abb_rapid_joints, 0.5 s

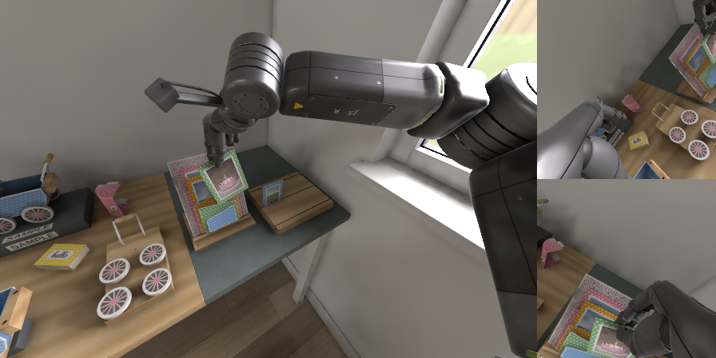R joints 128 24 -93 100 -99 68 -113, 528 25 1039, 7 13 -99, 95 29 10, 0, tips 15 41 124, 24 50 125, 7 52 125, -10 42 56, -22 41 51. L joints 26 112 32 122 113 -87 41, 339 323 1122, 0 0 -100, -100 0 0, 96, tips 15 12 123, 21 -106 124, 4 -106 125, -13 -107 122, -28 -104 102. Torso joints 177. Base. Head -11 29. Camera 169 -15 1269, 76 -16 -63, -18 -98 3
T_ROB_R: MoveAbsJ [127.6,23.6,-92.6,100.0,-99.4,68.4,-112.7], vmax, fine, tool0;
T_ROB_R: g_MoveTo 0.0;
T_ROB_R: Set_thumb [14.6,40.6,123.8];
T_ROB_R: Set_index [23.7,50.0,125.4];
T_ROB_R: Set_middle [6.7,51.7,125.0];
T_ROB_R: Set_ring [-10.5,42.4,56.1];
T_ROB_R: Set_little [-22.0,41.4,50.7];
T_ROB_L: MoveAbsJ [26.4,112.4,31.6,121.9,112.8,-86.8,41.3], vmax, fine, tool0;
T_ROB_L: g_MoveTo 96.0;
T_ROB_L: Set_thumb [15.0,12.0,123.1];
T_ROB_L: Set_index [21.1,-105.6,124.2];
T_ROB_L: Set_middle [4.0,-106.2,125.3];
T_ROB_L: Set_ring [-12.6,-106.9,121.5];
T_ROB_L: Set_little [-28.2,-104.4,102.2];
Set_torso [177.2];
Set_base [0.0,0.0,0.0];
Set_head [-10.6,29.1];

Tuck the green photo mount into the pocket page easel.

T_ROB_R: MoveAbsJ [120.9,25.0,-90.2,96.7,-99.7,60.0,-109.4], vmax, fine, tool0;
T_ROB_R: Set_thumb [22.1,82.3,97.3];
T_ROB_R: Set_index [16.4,27.4,113.1];
T_ROB_R: Set_middle [3.8,30.8,111.6];
T_ROB_R: Set_ring [-10.7,42.6,55.9];
T_ROB_R: Set_little [-21.6,41.4,50.6];
T_ROB_L: MoveAbsJ [26.4,112.3,31.6,121.9,112.7,-86.9,41.3], vmax, fine, tool0;
Set_base [-0.2,0.0,0.0];
